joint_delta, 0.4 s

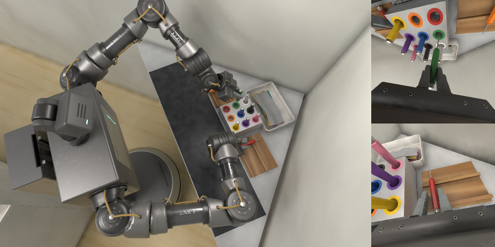R joints 83 22 -98 106 -76 -54 170, 615 -139 869, 71 -1 -71, 0 -100 1, 25. L joints 112 15 -117 101 -43 -23 -31, 659 42 1004, 65 -28 -70, 40 92 0, 16. Torso joints 692. Base. Camera 308 -351 1969, 8 35 -93, 93 -37 -6

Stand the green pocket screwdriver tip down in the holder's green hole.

R504501488504511497504500 L498500499499501500498494 B500500500
